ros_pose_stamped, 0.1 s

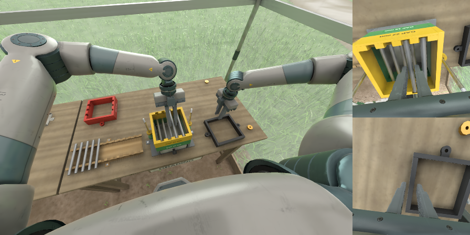R 478 -386 57, 0 -1 -100, -100 -5 0, 28. L 432 -81 156, -34 0 -94, 0 -100 0, 19. Base. Camera 126 -21 657, 55 -14 -82, -25 -97 0
right_pose: {position: {x: 0.4782, y: -0.3861, z: 0.0567}, orientation: {x: 0.724, y: -0.689, z: 0.002, w: 0.002}}
right_gripper: {position: 0.0278}
left_pose: {position: {x: 0.4322, y: -0.0807, z: 0.1561}, orientation: {x: 0.985, y: 0.001, z: -0.171, w: 0.000}}
left_gripper: {position: 0.0186}
base: {forward: 0.0000, left: 0.0000, turn_left: 0.000}

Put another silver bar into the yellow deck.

right_pose: {position: {x: 0.4780, y: -0.3858, z: 0.0569}, orientation: {x: 0.725, y: -0.689, z: 0.002, w: 0.002}}
left_pose: {position: {x: 0.4327, y: -0.0805, z: 0.1812}, orientation: {x: 0.985, y: 0.001, z: -0.171, w: 0.000}}
base: {forward: 0.0000, left: -0.0001, turn_left: 0.000}
